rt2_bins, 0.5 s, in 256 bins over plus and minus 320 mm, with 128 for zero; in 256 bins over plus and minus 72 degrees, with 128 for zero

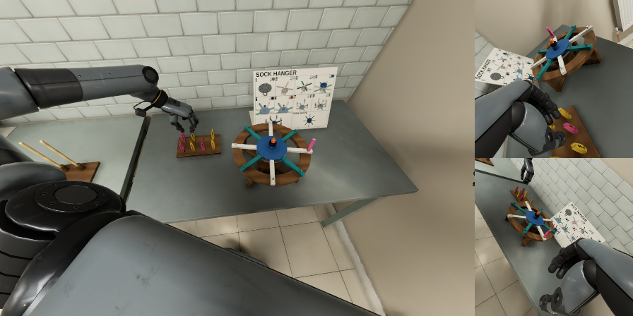R 421 -419 1152, 1 0 -100, 62 79 1, 38, tips 17 20 124, 26 74 124, 6 74 124, -13 40 67. L 499 388 977, 0 2 -100, -50 87 1, 20, tips 17 -28 123, 25 -65 125, 6 -65 125, -13 -40 67. Base. Camera 118 25 1445, 55 20 -81, 35 -94 0

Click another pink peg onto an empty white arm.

0 128 128 128 128 128 128 154 128 128 128 128 128 128 128 128 128 128 128 128 124 147 100 127 129 124 201 128 128 128 128 128 128 128 128 128 128 128 128 128 128 128
